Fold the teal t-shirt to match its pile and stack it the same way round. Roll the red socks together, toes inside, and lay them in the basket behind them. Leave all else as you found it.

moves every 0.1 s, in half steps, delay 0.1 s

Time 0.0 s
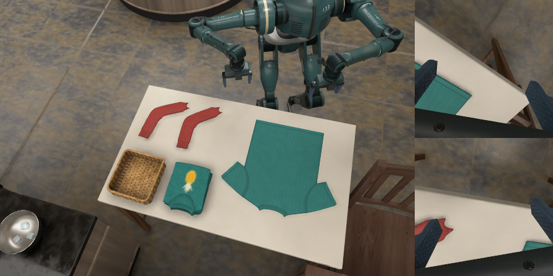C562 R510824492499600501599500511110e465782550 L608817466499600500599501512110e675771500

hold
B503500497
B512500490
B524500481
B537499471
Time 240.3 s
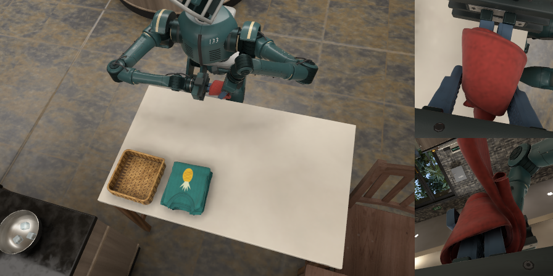C562 R495774447595493471528488595004e373783490 L491779449460591512529500596049e578765459

hold
L499500498500500500497
hold
hold
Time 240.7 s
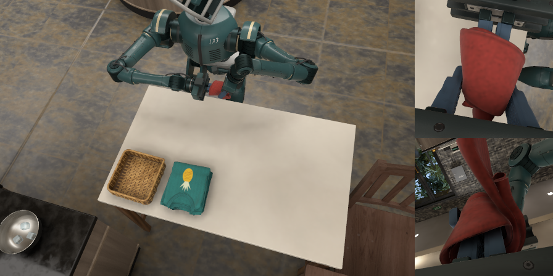C562 R495774447595493471528488595004e373783490 L491779450460591513530500595045e578765459

hold
R499500504
R495500506
R493500506
R493500506 L501500498500498500497
R493502506 L501500498500498500496
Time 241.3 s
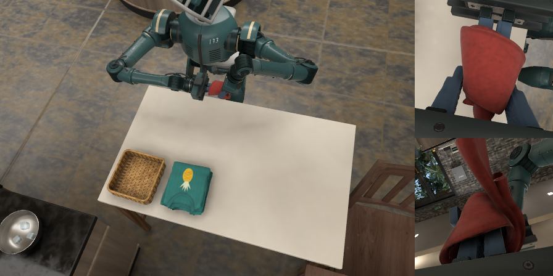C562 R494774447595493471528488595004e372784491 L491779450460591513530500595045e578765459

R493502506
R493500506
R492500507
R492502507
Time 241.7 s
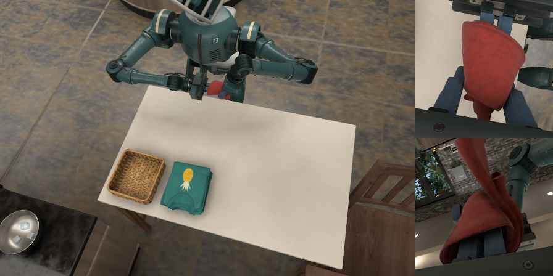C562 R493774448595493471528488595004e371784491 L491779450460591513529499596042e578766459

R493502506 L501500496498500501497
R493500506 L501500496498500501496
R493500506
R493502506
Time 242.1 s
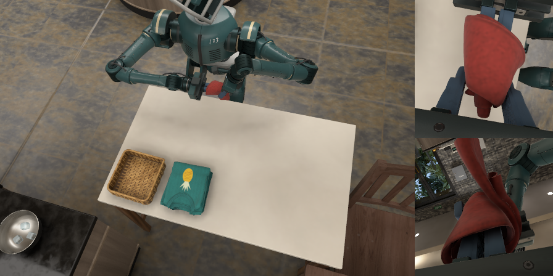C562 R491774448595493470529488595004e370786493 L491780450460591513530500595039e578766459

R494502508
L501498498500500500497
L501498498500500500496
hold
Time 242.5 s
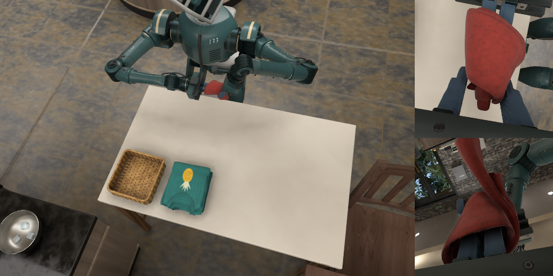C562 R490775449595493470529488595004e369786493 L491779450460591513530500595036e578766459

hold
hold
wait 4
L503500497500498500514
L508500500
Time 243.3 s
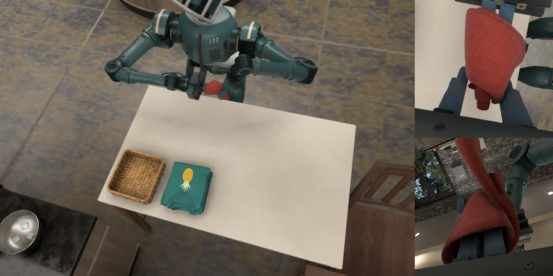C562 R490775449595493470529488595004e369786493 L491779450460591513530500595036e578766459

L511500501
L511498503
hold
hold
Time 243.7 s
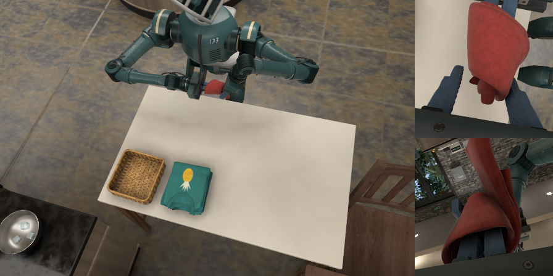C562 R491775449595493471528488595004e369787493 L493779450460591513529500596050e579766460

hold
hold
hold
hold
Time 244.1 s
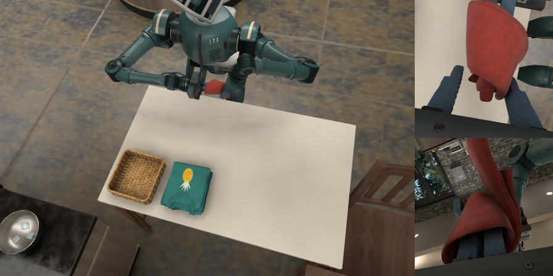C562 R490775449595493471528488595004e369787493 L494779450460591513529500596050e579766460

L500500500500500500495
hold
L500500500500500500495
L500500500500500500495
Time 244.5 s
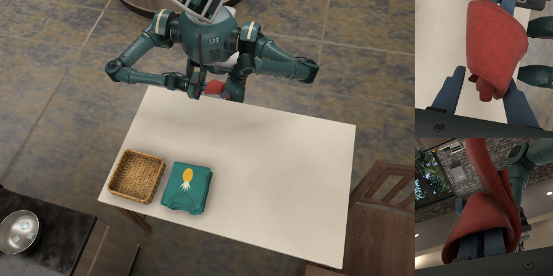C562 R490775449595493471528488595004e369787493 L494779450460591513529500596045e579766460

L500500500500500500495
L500500500500500500495
R500500500 L500500500500500500495
L500500500500500500495
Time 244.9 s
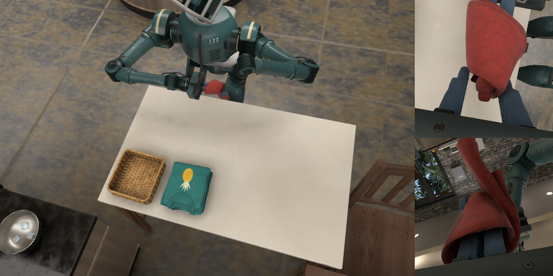C562 R490775449595493471528488595004e369787493 L494779450460591513529500596035e579766460

L500500500500500500495
L499500498500500500495
L499500498498500501495
L499500498498500501495
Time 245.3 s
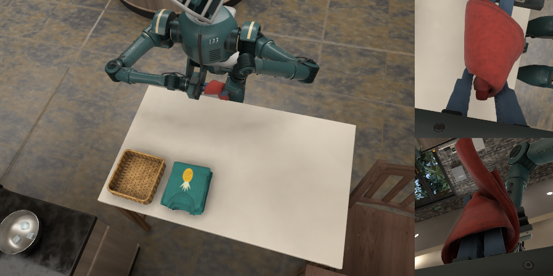C562 R490775449595493471528488595004e369787493 L494779450460591513529499596026e579766460

L500500500500500500495
L499500498500500500495
L499500498500500500495
hold
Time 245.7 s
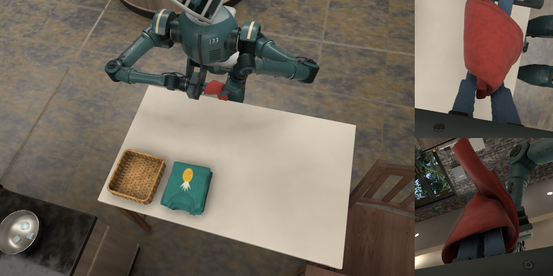C562 R490775449595493471528488595004e369787494 L494779450460591513530500595016e579766460

L498500499500498500495
hold
L498500499501500502496
hold
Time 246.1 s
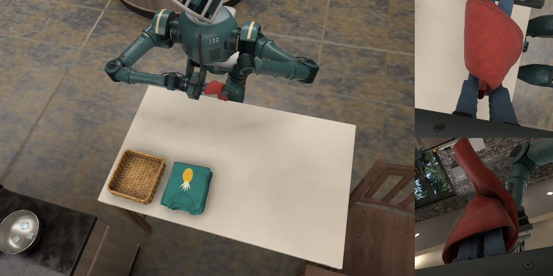C562 R490775449595493471528488595004e369787494 L494779450460591513530500596012e579766460

hold
L499500498498498501500
L499500498498498501497
L498498501500498500497
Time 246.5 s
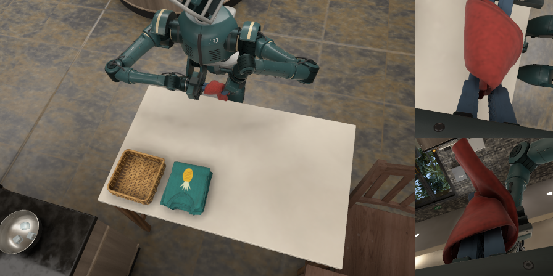C562 R490775449595493471528488595004e369787494 L494780450460591512530500595012e579766460

L498498499500500500497
L498500499500500500497
L498500499500500500497
L499500498500498500497
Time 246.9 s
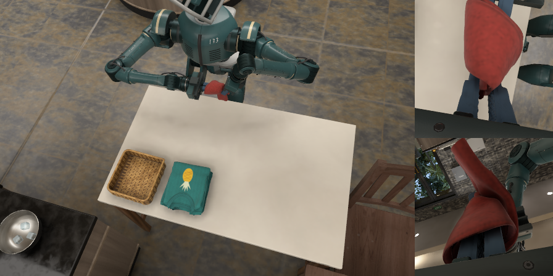C562 R490775449595493471528488595004e369787494 L494779450460591513530500595012e579766460

L498500499501498502497
L498500499501500502497
L498500499500500500497
hold
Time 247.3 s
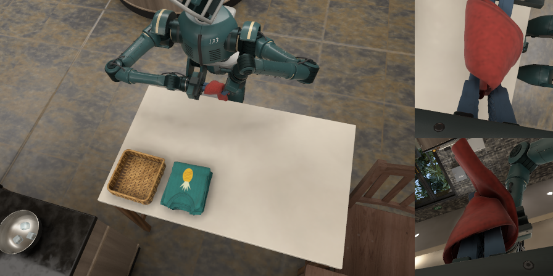C562 R490775449595493471528488595004e369787494 L494779450460591513530499595011e579766460

L498498501498498501497
hold
L499500498501500502500
hold
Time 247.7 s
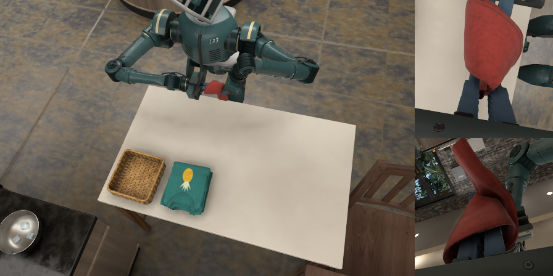C562 R490775449595493471528488595004e369787494 L494779450460591512529500596011e579766460

L498500499
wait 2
R502500501500500500510
R502500501500500500506
hold
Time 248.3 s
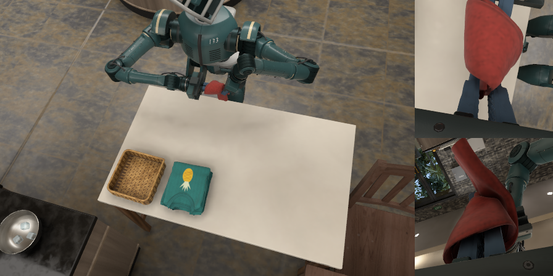C562 R490775449595493470529488595006e369786494 L494779450460591513530499595011e579766460

hold
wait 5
R499500504
R493500506
R491502505
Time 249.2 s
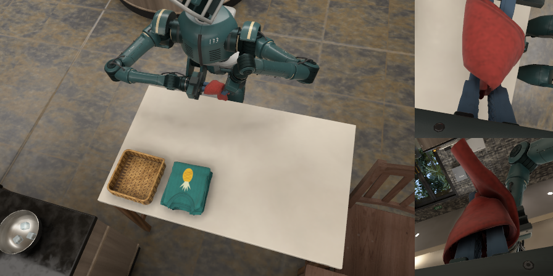C562 R489775449595493470529488595008e368786494 L494779450460591513530500595011e579766460

R489502505 L499500498500498500497
R488500503
R489500505 L502500499500500500497
R489500505
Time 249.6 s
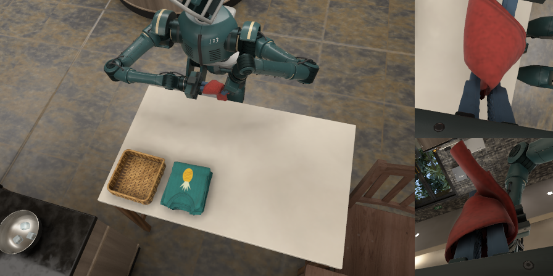C562 R488775450595493470529488595009e367788495 L493779450460591513529500596009e579766460

R487500504
R487502504
R488502503
hold
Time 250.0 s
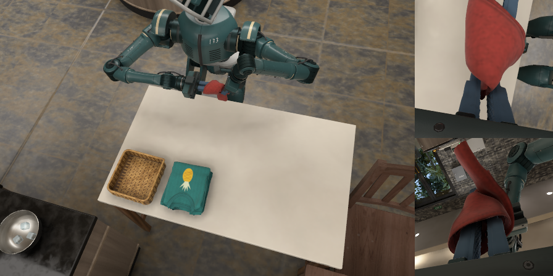C562 R485775451595493471528488595009e365790497 L494779450460591513529500596009e579766460

hold
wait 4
R494500502
R487500504
R483502505
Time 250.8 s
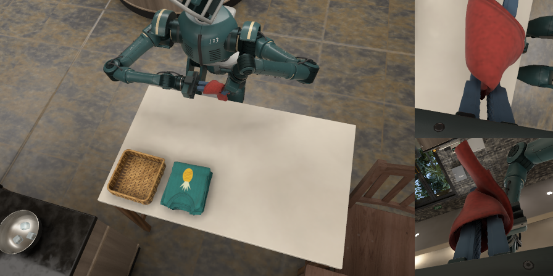C562 R484775451595493471528488595009e365791498 L494779450460591513529500596009e579766460

R483502507
R485502506
R485500505
R484500503
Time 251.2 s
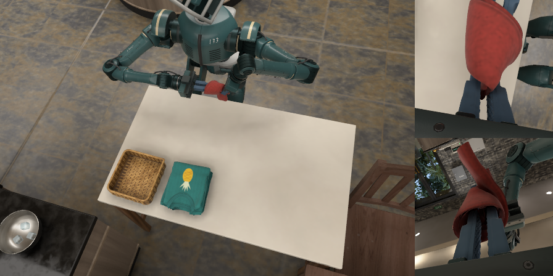C562 R481776452595493471528488595009e362794501 L494779450460591513529500596009e579766460

R485502505
R483502505
R485500505
R485500505
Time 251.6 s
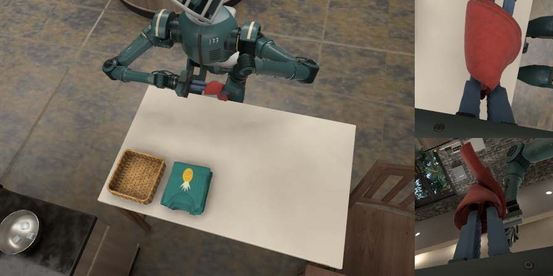C562 R477776453595493471529488595009e360797505 L494779450460591513529500596009e579766460

R485500505
R485502505
R483502505
R473502508
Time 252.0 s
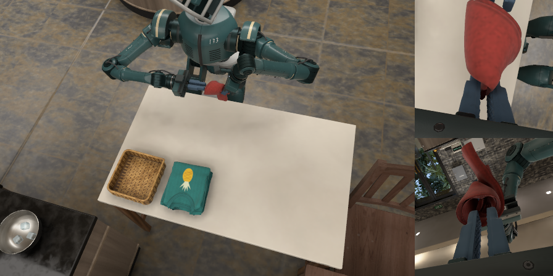C562 R474776454595493471528488595009e359798507 L494779450460591513529500596009e579766460

R464502511
R462504513
R464502513
R477502507
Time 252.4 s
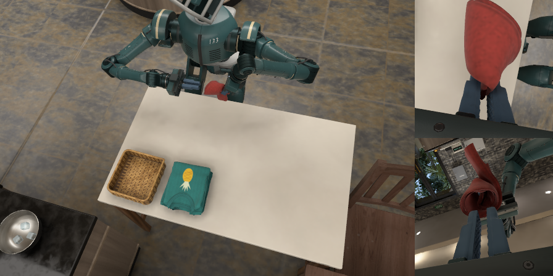C562 R467777456595493471529488595009e356802514 L494779450460591513529500596009e579766460

hold
R500500500
hold
hold
B500500499
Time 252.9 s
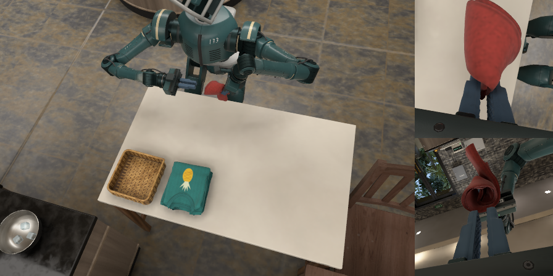C562 R464777457595493471528488595009e355803517 L494779450460591513529500596009e579766460

B500500490
B501499476
B501498460
B501498446
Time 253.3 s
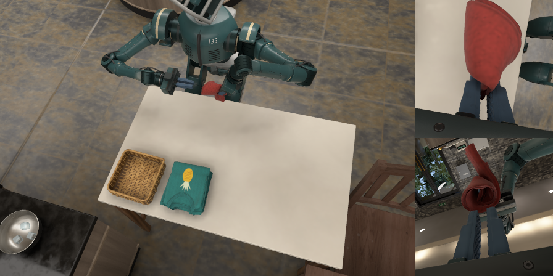C562 R458777458593493465534488593009e353803524 L487779449461591515535500594009e573766454

B501498435
B501497430
B501497429
B501497430
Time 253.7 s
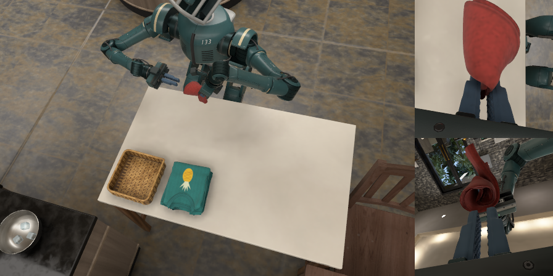C562 R442777463586493449550488586009e350803543 L469779449464591522551499586009e558766441

B501498436
B501498447
B501498461
B501499476
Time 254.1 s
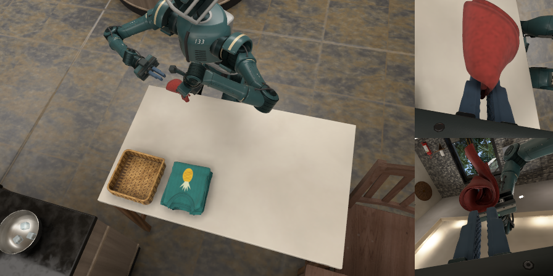C562 R427777471575493435564488575009e350803567 L451779452468591528565499576009e535766428

hold
hold
hold
hold
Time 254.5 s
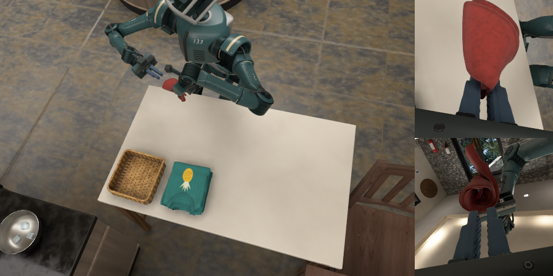C562 R425777472574493433566488574009e351803573 L448779453469591529567500574009e530766426

hold
hold
L482514476498494501500
L466526450496488501500
L457532438497486503500
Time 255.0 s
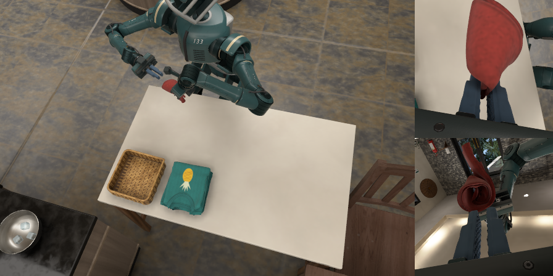C562 R425777472574493433566488574009e351803573 L446781450468591527565501576009e529767425

L457532440497486503500
L459532439497486503500
L459532439497484503500
L458532437496484501500
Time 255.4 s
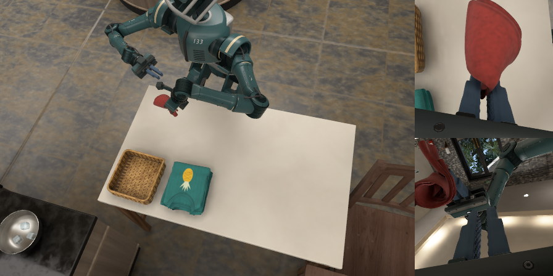C562 R425777472573493433566488574009e351803573 L437788437464591522557503582009e525769424

L459532439494486502500
L457532440495486504500e476500497
L459530439495484504500e476502497
L459530439495484504500e472506496
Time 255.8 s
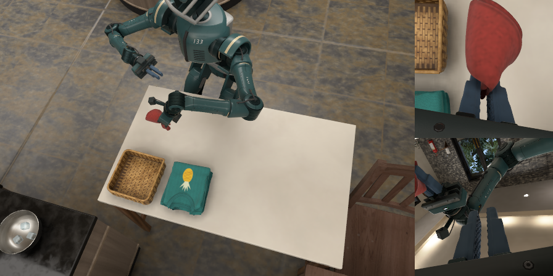C562 R425777472573493433566488574009e351803573 L427795424461591515548506588009e520771423

L459532439497486503500
L460538441497486503500
L461540445496488501500
L461544447496488501500
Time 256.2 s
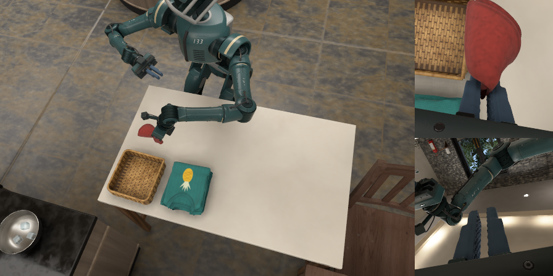C562 R424777472573493433567488574009e351803573 L419802411458590509538509592009e514773422

L461544447496488501500
L463544446496488501500
L463542446496488501500
L463544446496488501500
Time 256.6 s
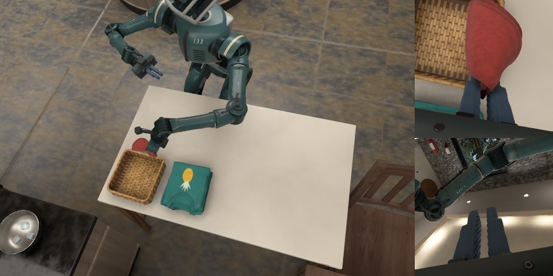C562 R425777472573493433567488574009e351803573 L411812400457590503531511595009e505776422

L461544447497488503500
L461544447497488503500
L464540450496490501500
L478524469
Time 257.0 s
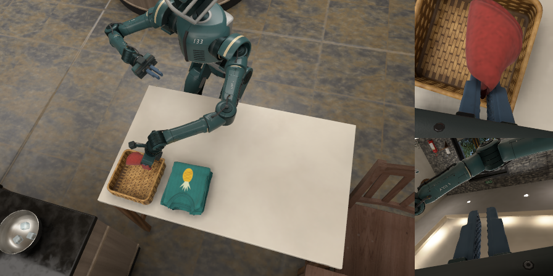C562 R425777472573493433567488574009e351803573 L402822387456590498522513597009e492780424

L492508488498496501500
hold
hold
hold
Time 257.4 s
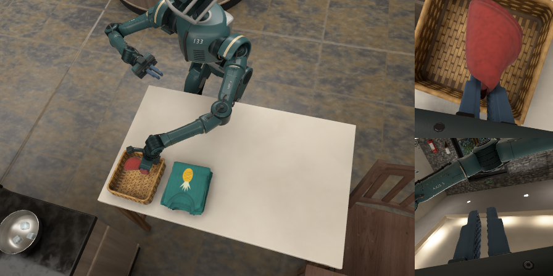C562 R424777472574493433566488574009e351803573 L401823386456590496520514597009e490781424

hold
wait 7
L494516495500502500500
L491532490
L488540489502502499500
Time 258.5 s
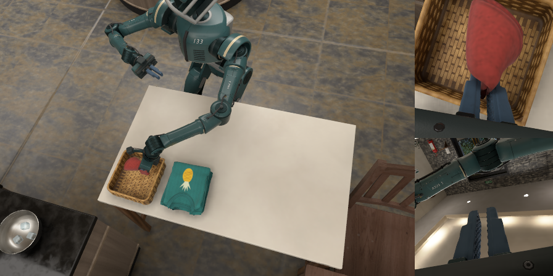C562 R425777472574493433566488574009e351803573 L400826385456590497521514597009e488782425

L488538489502504499500
L488538489
L489538491502502501500
L496532499
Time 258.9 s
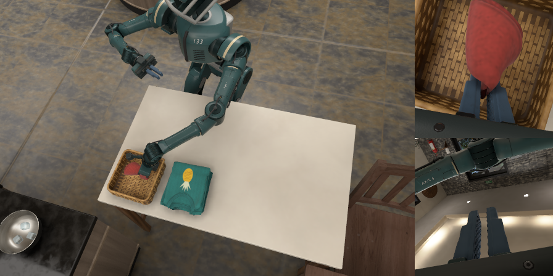C562 R424777472573493433566488574009e351803573 L398834383457590499523513596009e484785427

L501522510500500500500
L505518515
L505518517
L504518520
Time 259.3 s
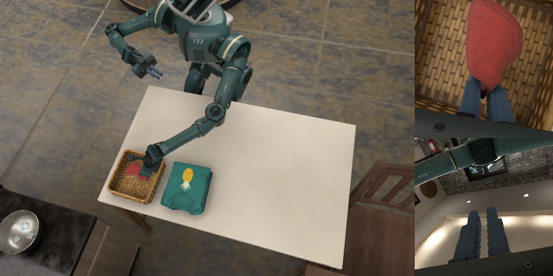C562 R424777472574493433566488574009e351803573 L398839385456590500524512596009e485788426

L504518520
L504520520
L504520522
L504518522
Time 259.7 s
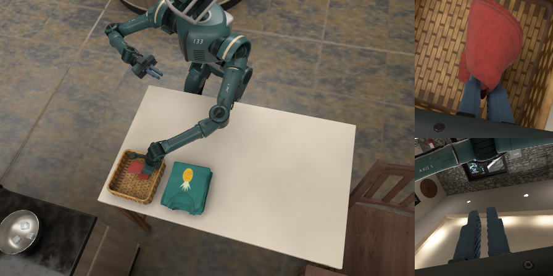C562 R424777472574493433566488574009e351803573 L399843389456590499524512596009e488790425

L504516522
L506514519
L505510515
hold
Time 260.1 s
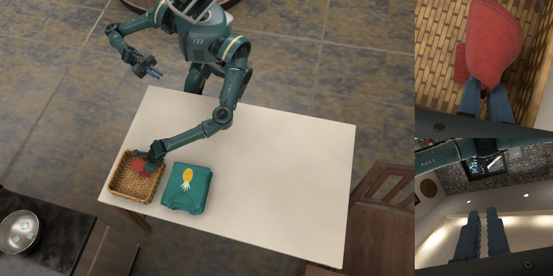C562 R424777472574493433566488574009e351803573 L400846393456590499524512596009e492791425

hold
L500500500
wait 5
L499502498500500500519
L499504496
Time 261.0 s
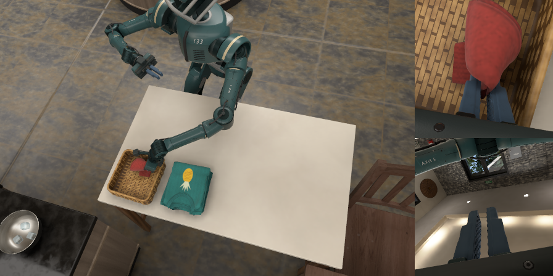C562 R425777472574493433566488574009e351803573 L400846394456590500524512596014e493792425

hold
hold
hold
hold
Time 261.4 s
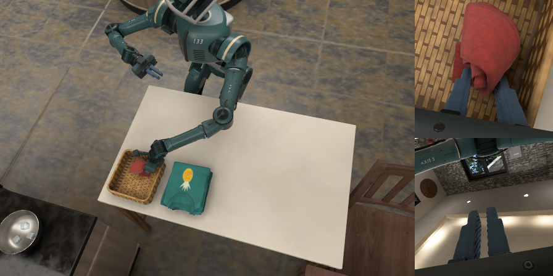C562 R425777472574493433566488574009e351803573 L400847393456590500524512596028e492792425

L506498498
L512494497
L515492494
L513492494
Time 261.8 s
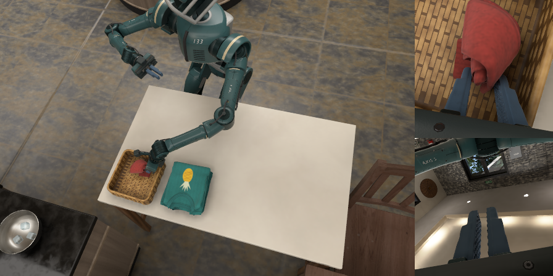C562 R424777472574493433566488574009e351803573 L401846393456590500524512596028e494792424

L513494496
L513490496
L512474497
L508456500
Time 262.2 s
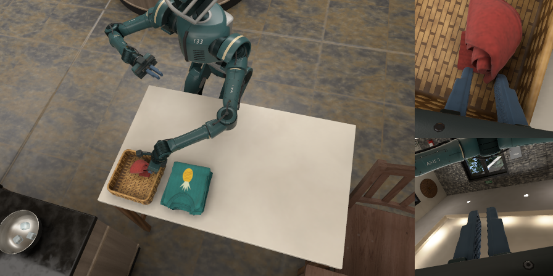C562 R425777472574493433566488574009e351803573 L404843392456590500524512596028e497790423

L510448499
L508446500499500498500
L500444506498500494500
L493442511497498488500
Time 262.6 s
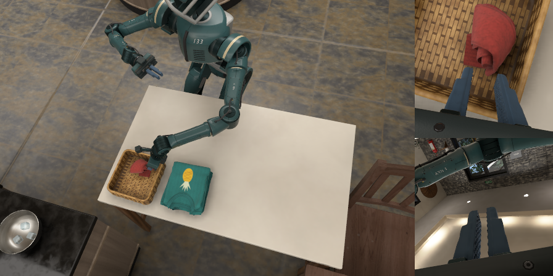C562 R425777472574493433566488574009e351803573 L406831392458591499524512596028e498785423

L489442512495498485500
L488442510497498484500
L487442512497498484500e462452513
L489446512496498487500
